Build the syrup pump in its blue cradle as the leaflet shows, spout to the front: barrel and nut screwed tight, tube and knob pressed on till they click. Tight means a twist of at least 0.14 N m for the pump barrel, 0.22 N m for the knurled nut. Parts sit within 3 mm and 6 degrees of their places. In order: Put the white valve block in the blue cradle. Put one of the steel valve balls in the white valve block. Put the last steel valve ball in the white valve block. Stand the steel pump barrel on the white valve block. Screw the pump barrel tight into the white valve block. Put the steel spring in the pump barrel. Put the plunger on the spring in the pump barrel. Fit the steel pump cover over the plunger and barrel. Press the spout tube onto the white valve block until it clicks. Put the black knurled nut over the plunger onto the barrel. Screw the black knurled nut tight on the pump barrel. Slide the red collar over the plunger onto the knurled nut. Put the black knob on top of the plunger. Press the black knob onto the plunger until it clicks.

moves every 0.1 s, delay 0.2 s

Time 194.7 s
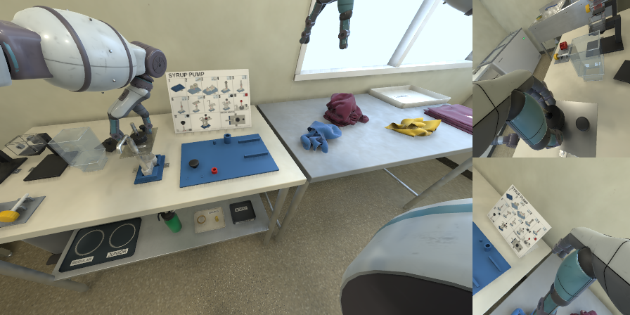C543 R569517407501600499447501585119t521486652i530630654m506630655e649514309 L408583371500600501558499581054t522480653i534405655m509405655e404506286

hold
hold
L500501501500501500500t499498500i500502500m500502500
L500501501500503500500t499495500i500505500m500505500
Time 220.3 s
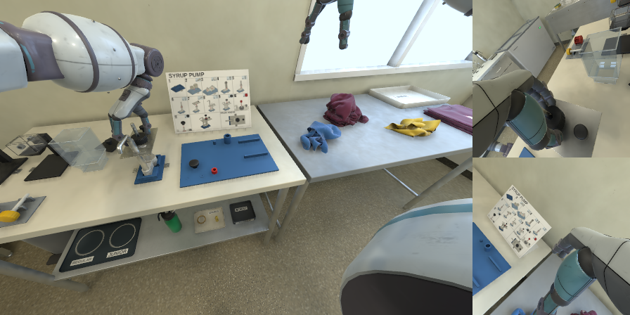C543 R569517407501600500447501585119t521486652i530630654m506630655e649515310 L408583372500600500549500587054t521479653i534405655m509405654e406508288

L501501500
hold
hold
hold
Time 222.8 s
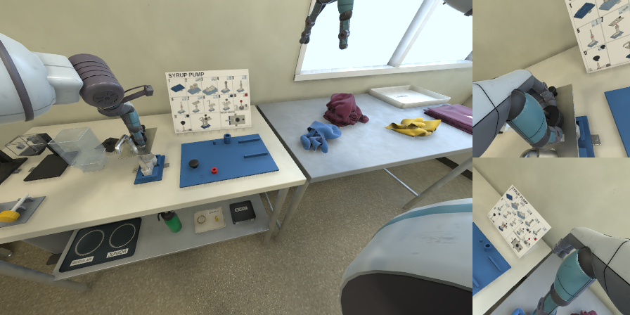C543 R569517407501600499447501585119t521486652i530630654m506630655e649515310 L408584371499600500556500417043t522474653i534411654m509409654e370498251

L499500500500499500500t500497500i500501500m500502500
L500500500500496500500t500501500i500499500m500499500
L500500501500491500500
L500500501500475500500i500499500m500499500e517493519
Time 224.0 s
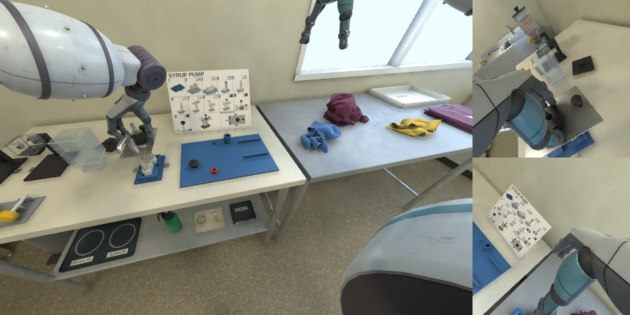C543 R569517407501600499447501585119t521486652i530630654m506630655e649514310 L408584372501600501596499527054t522480653i534406655m509404655e391499275

L500501501498449501500t499500500e531518525
L500500501498467500500
hold
hold
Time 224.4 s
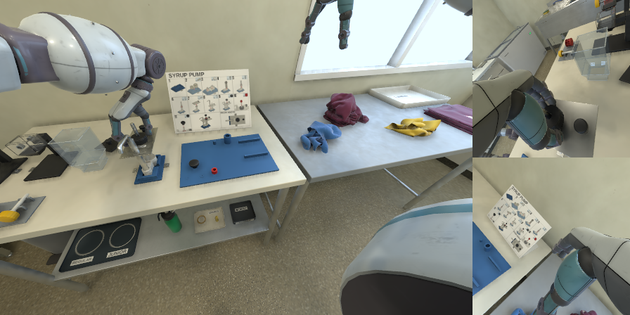C543 R569517407501600500447501585119t521486652i530630654m506630655e649514309 L408584372500600500553500585054t522480653i534405655m509404655e403508286

hold
hold
hold
L501500500
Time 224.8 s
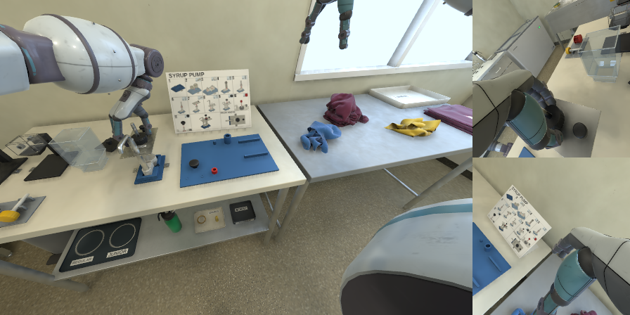C543 R569517407501600500447501585119t521486652i530630654m506630655e649515310 L408584372500600500549500587055t521480653i534405655m509404655e405509288

hold
hold
hold
hold
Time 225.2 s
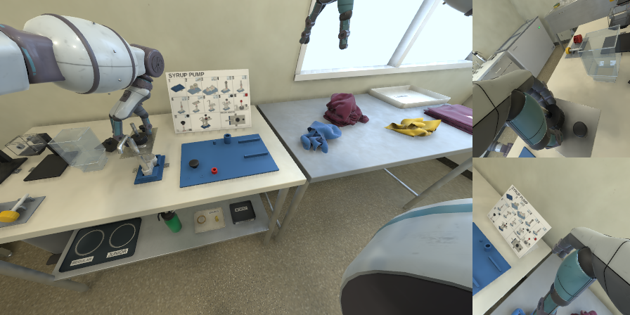C543 R569517407501600499447501585119t521486652i530630654m506630655e649515310 L408584372500600500550500587055t521480653i534405655m509404655e405509288

hold
Lt500496500i500503500m500504500
L500500500500502500500t500495500i500505500m500505500
L500500500500507500500t500495500m500505500e500492497
L500500500500515500500t500496500i499500500m500500499
L501500500501530500500t500501500m500499500
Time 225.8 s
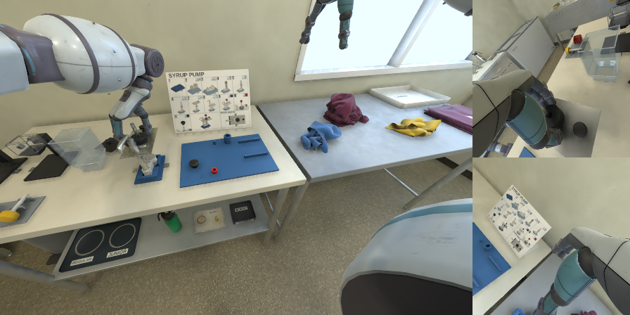C543 R569517407501600499447501585119t521486652i530630654m506630655e649515310 L408584372500600500550500586050t521477653i534407655m509407655e405509288

L500500500501543500500t500496499i499503499m500503499e482476480
L500499499500550500500t500491498i500507499m500507499
L500499499500552500500t501487498i500508499m500509498e473476470
L500500499501552500500e464487466
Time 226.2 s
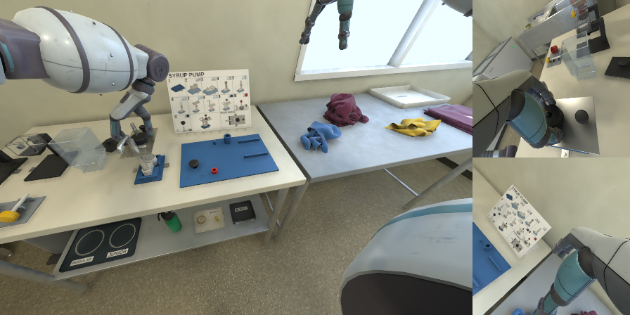C543 R569517407501600499447501585119t521486652i530630654m506630655e649515310 L408584372500600500580500560047t522475653i533408654m509407655e401502283

L499500499501552500500t500487498i499506499m499508498e457498462
L499499499501552499500
L499500499501552499500e459501458
L499500499501552499500
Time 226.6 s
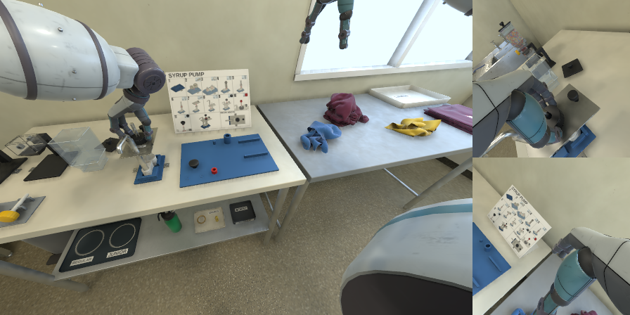C543 R569517407501600499447501585119t521486652i530630654m506630655e649515310 L408584372499600499599501488043t522474653i534411654m509409654e387496270

L499499499501549499500e465508460
L498499500501531498500
hold
L499500501501501499500
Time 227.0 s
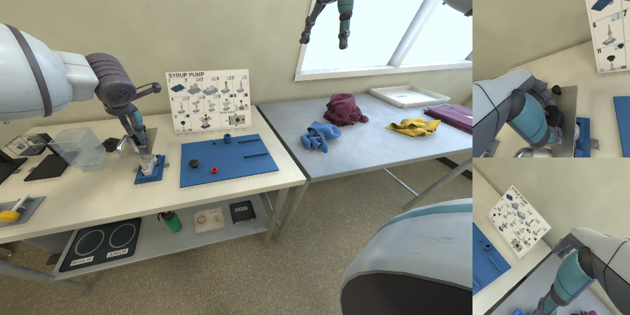C543 R569517407501600500447501585119t521486652i530630654m506630655e649515310 L408584371498600499564500424043t522474653i533411654m508409654e372498254

hold
hold
hold
Lt499490499i500504500m500505499
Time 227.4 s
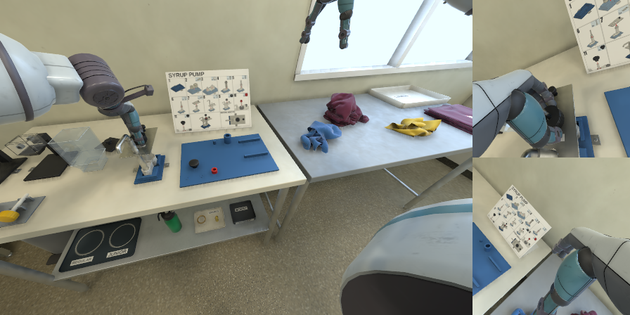C543 R569517407501600499447501585119t521486652i530630654m506630655e649514310 L408584371499600500556500417043t522474653i533411654m508409654e369499251

L499500500500499500500t500497500i500501500m500502500
L500500500500497500500t500501500i500499500m500499500
L500500500500491500500
L500500501500474500500i500499500m500499500e517494520
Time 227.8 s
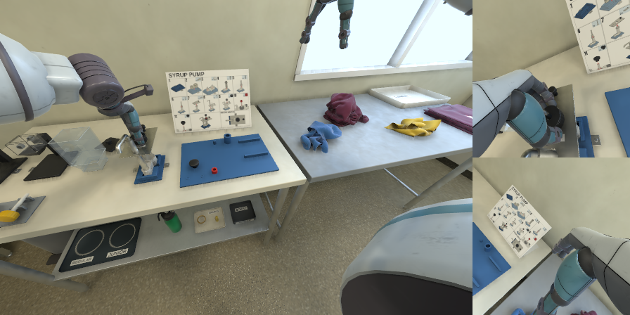C543 R569517407501600500447501585119t521486652i530630654m506630655e649514310 L408584371500600500557500418044t522475653i533411655m508409655e370499251

L500500501500457500500t500500499i500499500m500499500e530491534
L502500501499448501500t500502500i500497500m500497500
L502500502499446501500t501502500i500496500m500497500e540501544
L501501502499445501500i500498500
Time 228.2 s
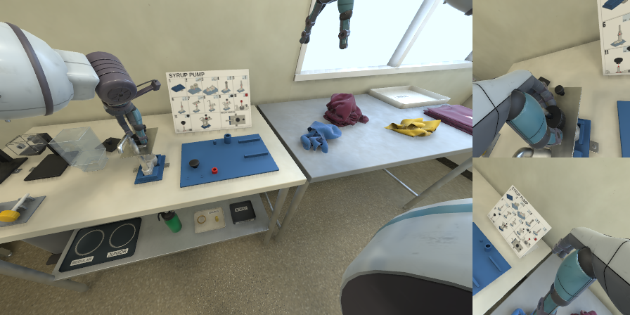C543 R569517407501600500447501585119t521486652i530630654m506630655e649514310 L408584371501600501582499442048t521477653i534409654m509408655e376497258

L500500501499445501500t500501500i500499500e538513540
L501501500498446501500i500499500
L501500500498446501500e533522533
L501501500498446501500e534519530
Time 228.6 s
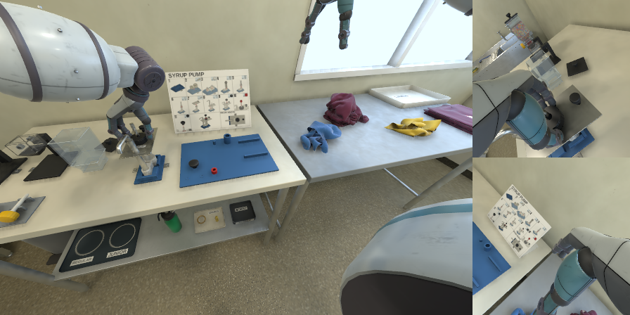C543 R569517407501600499447501585119t521486652i530630654m506630655e649514309 L408584372501600501598499517053t522479653i534406654m509405655e390500274

L501500501499449501500e531515525
L501500501499467500500
hold
hold
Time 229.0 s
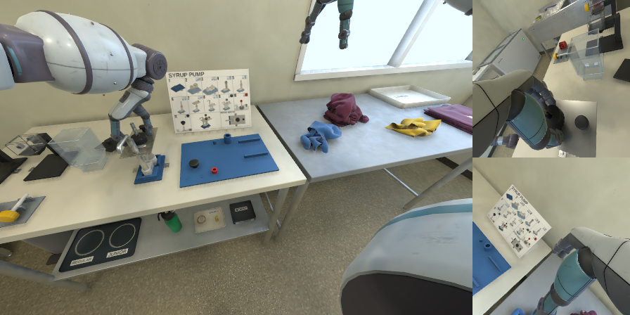C543 R569517407501600499447501585119t521486652i530630654m506630655e649514309 L408584372500600501559500581054t522479653i534405654m509405655e403507286

hold
hold
hold
Lt499496500i500503500m501504500
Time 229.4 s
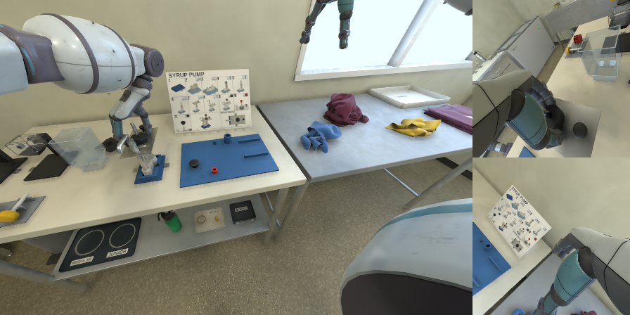C543 R569517407501600500447501585119t521486652i530630654m506630655e649514310 L408584372500600500549500587054t522479653i534405654m509405655e405509288

L500500500500502500500t499495500i500505500m501505500
L500500500500507500500m500505500
L500500500500514500500t500496500i500499500m500500499
L500500500500528500500t500496500i500502500m500503499e491483489
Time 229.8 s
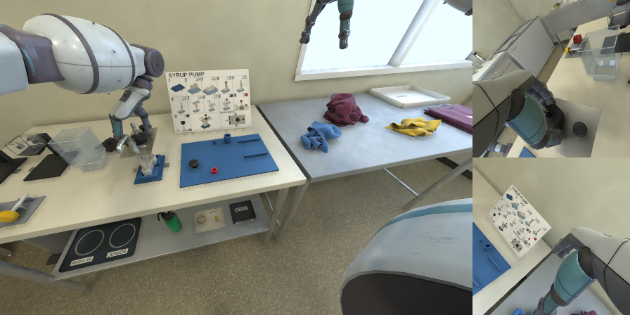C543 R569517407501600499447501585119t521486652i530630654m506630655e649514310 L408584372500600500550500586049t521476653i534407654m509407655e405509288

L500500500500541500500t501483496i499509498m500510497
L500499499501547500500t502471492i499517496m499516495e480472477
L500499499501544500500t503467490i498518496m499518494
L500499499501528500500t503467490i498518496
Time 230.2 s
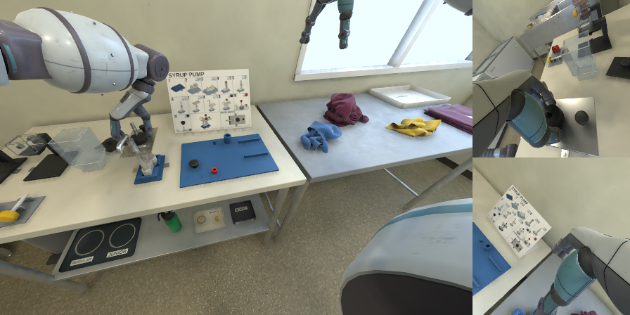C543 R569517407501600499447501585119t521486652i530630654m506630655e649514309 L408584372500600499579500561045t521473653i534408655m509409654e401503283

Lm500518495
L500499501500501500500m500517495
hold
L500499500
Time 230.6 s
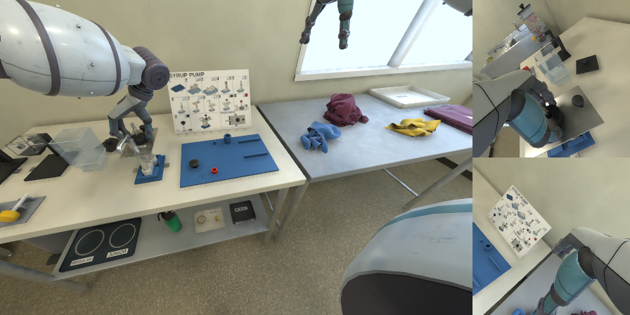C543 R569517407501600500447501585119t521486652i530630654m506630655e649515310 L408584372500600500597500523042t522472653i534410654m508410654e395497277

L499499500500503500500
L499499500500519500500
L499499500500534500500e471500475
L500499499501527500500
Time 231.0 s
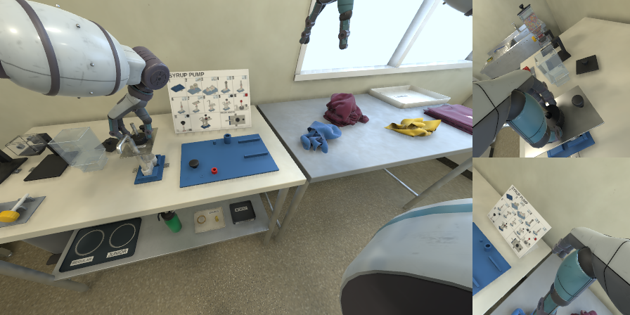C543 R569517407501600499447501585119t521486652i530630654m506630655e649515310 L408584371500600499598500522042t522472653i534410654m508410654e395497276

L499499499501511500500t501467490
hold
hold
L500499501500519500500
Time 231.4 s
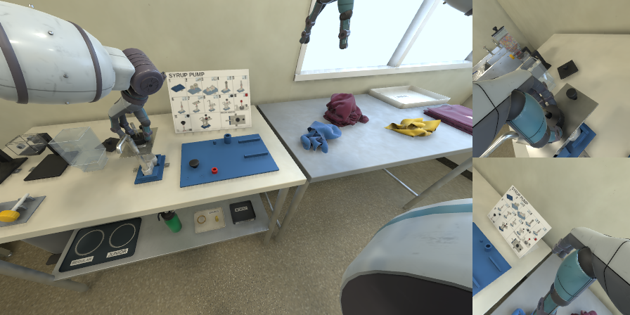C543 R569517407501600500447501585119t521486652i530630654m506630655e650514310 L408584371500600500599500488042t522472653i534410654m508410654e387497270

L499499500500536500500
L498499498501528500500
L499499499501511499500
hold
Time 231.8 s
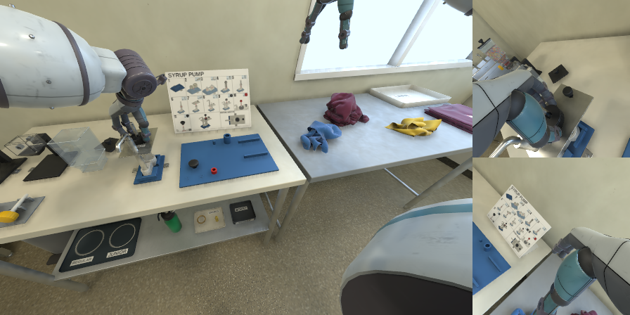C543 R569517407501600499447501585119t521486652i530630654m506630655e649515309 L408584371499600499593500464042t522472653i534410654m508410654e381497264

hold
L500499500
L499499499
L499499499500503500500
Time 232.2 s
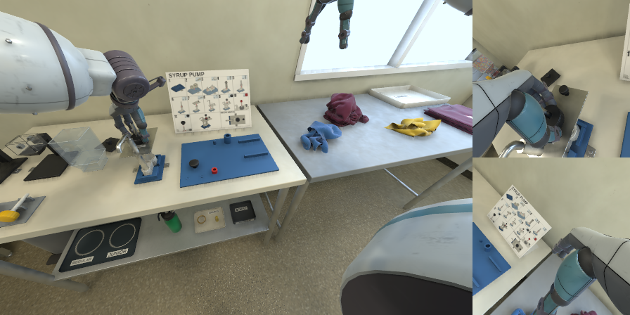C543 R569517407501600499447501585119t521486652i530630654m506630655e649514309 L408584371500600500589500455042t521472653i534410654m508410654e379497262

L500499500500519500500e488498485
L500499500500534500500
L499499500501527500500
hold
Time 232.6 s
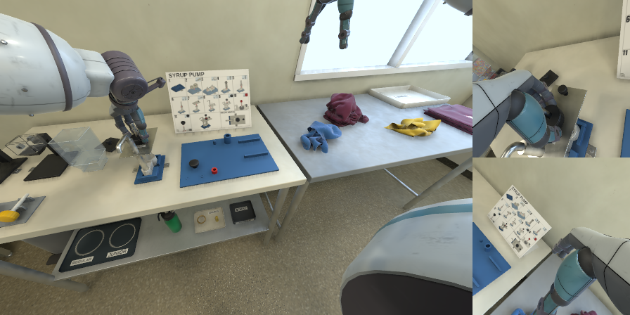C543 R569517407501600500447501585119t521486652i530630654m506630655e649515309 L408584371500600499584500446042t522472653i534410654m508410654e377497260

hold
L501499501500501500500
hold
Lt501467490
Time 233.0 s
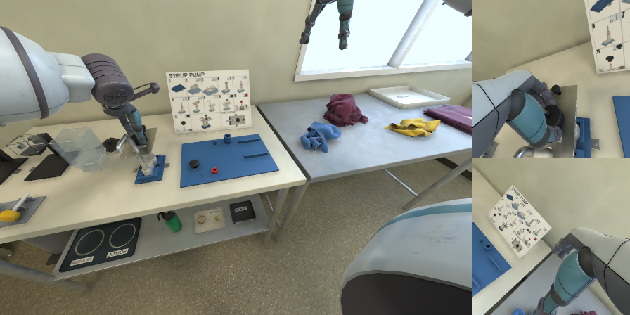C543 R569517407501600500447501585119t521486652i530630654m506630655e649515310 L408584371500600500569500428042t522472653i534410654m508410654e372499255

L499499500
hold
L500499501501502500500
L500499501501509500500e496498493
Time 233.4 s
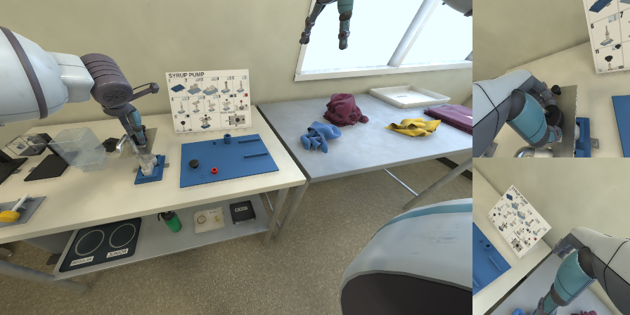C543 R569517407501600500447501585119t521486652i530630654m506630655e649515310 L408584371500600500569500427042t521472653i534410654m508410654e372499254

L499499500500515500500
L499499500500511500500
L499499500
L500499501501501500500
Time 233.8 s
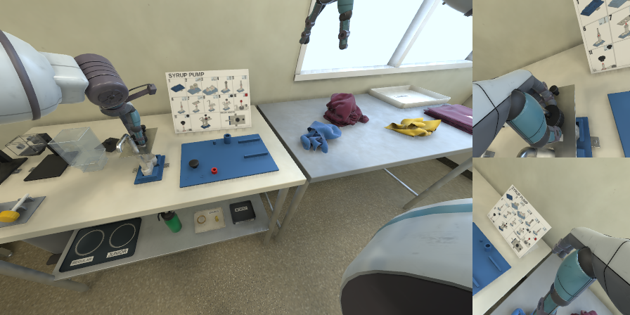C543 R569517407501600499447501585119t521486652i530630654m506630655e649515310 L408584371500600500560500420042t521472653i534410654m508410654e370499252

hold
Lt500477494i498512497m501512496
Lt500493499i500504500m500504499
L499499500500499500500t500501500i500499500m500499500
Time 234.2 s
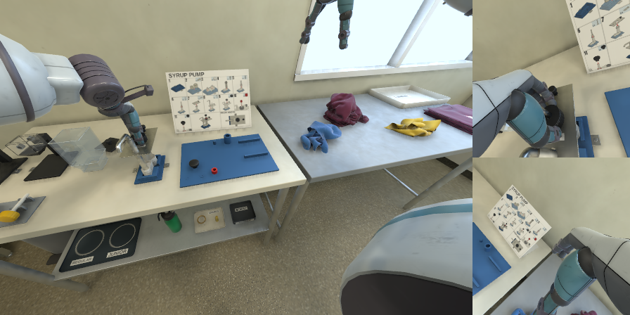C543 R569517407501600500447501585119t521486652i530630654m506630655e649515310 L408584371500600500557500418042t521472653i534410654m508410654e369499251

L500499500500497500500
L500499500500490500500t500499500i500499500m500499500
L500500500500473500500t500499500i500499500m500499500e518494521
L501500501500456501500t501501500i500496500m500497500
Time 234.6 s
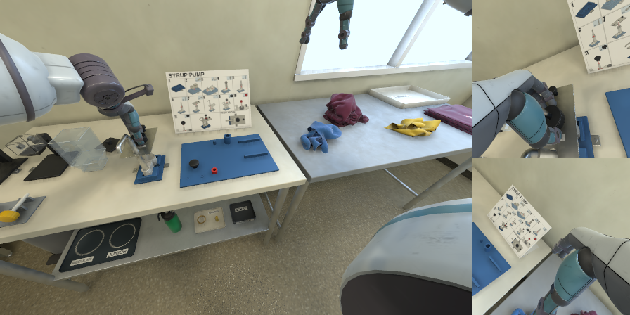C543 R569517407501600500447501585119t521486652i530630654m506630655e649515310 L408584371500600500558500419046t521476653i534409654m508409655e370499251

L502500502500447501500t501504500i500495500m500496500e539494543
L502501502499445501500t502504500
L501500501499445501500t501503500i500499500m501498500e539509543
L501501500498445501500t500501500e539514541
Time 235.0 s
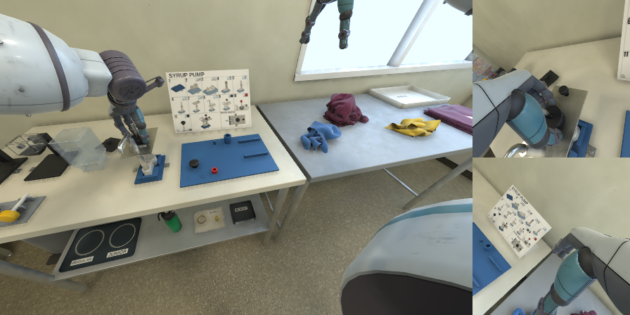C543 R569517407501600500447501585119t521486652i530630654m506630655e649514310 L408584372501600501592499461051t521478653i534405654m508406655e380497263

L500500500498446501500t500499500
L501501501498446501500e534522533
L501501501499446501500e535516530
L501501501499450501500
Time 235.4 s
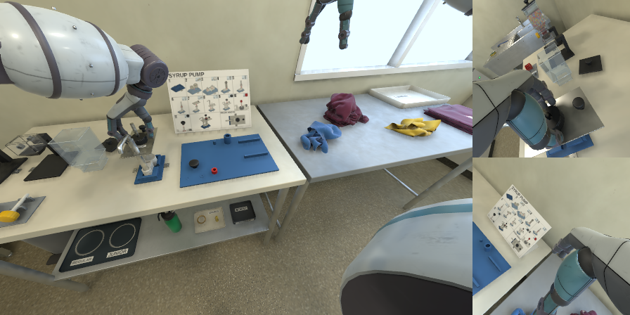C543 R569517407501600500447501585119t521486652i530630654m506630655e649514310 L408584372501600501592499538055t522480653i534404654m509404655e394503278

L500499500499469500500e516512514
L500501499
hold
hold
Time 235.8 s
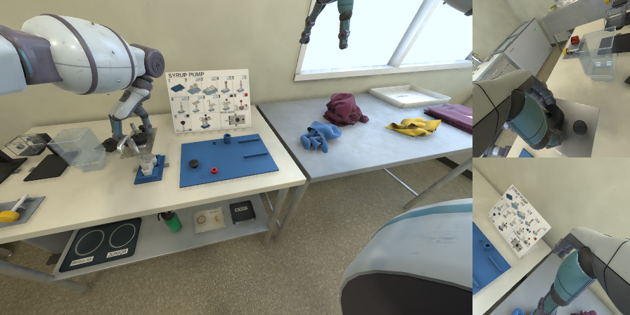C543 R569517407501600499447501585119t521486652i530630654m506630655e649514309 L408584372500600500550500586055t522479653i534404654m509404655e404509287

hold
Lm500501500
L500500501500501500500t500496500i500503500m500504500
L499500500500502500500t500495500i500505500m500505500
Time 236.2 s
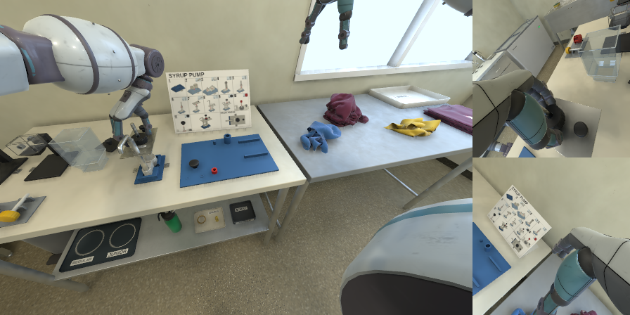C543 R569517407501600500447501585119t521486652i530630654m506630655e649515310 L408584372500600500549500587055t522479653i534404654m509404655e405509288

L500500499500507500500m500501500
L500500500500514500500t500496500i500499500
L500500500500526500500t499496500
L500500500500533500500e488481486
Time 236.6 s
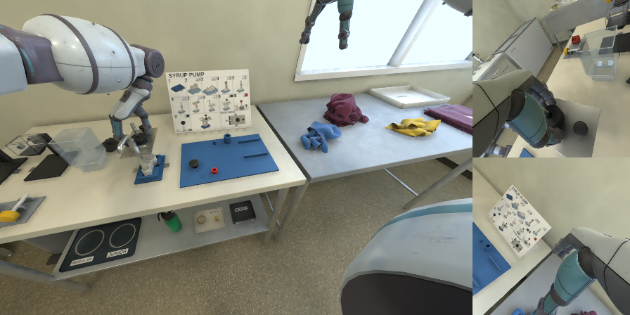C543 R569517407501600500447501585119t521486652i530630654m506630655e649515310 L408584372500600500553500585047t522475653i534408654m509407655e404509287

L500500499500524500500t500501500i499500500
L500499499500510501500t500488497i499507499m500507498
Lt502475493i499513498m499513496
Lt503465490i499517497m499517495
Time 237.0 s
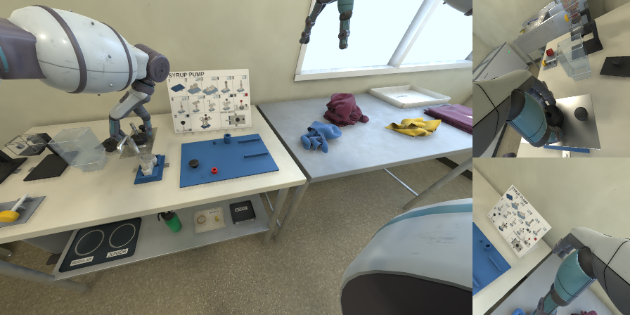C543 R569517407501600499447501585119t521486652i530630654m506630655e649514310 L408584372500600499581500559048t522474654i534406654m509406655e401503283

Lt503467490
Lt503467490i498518497m500517495
hold
L500498499
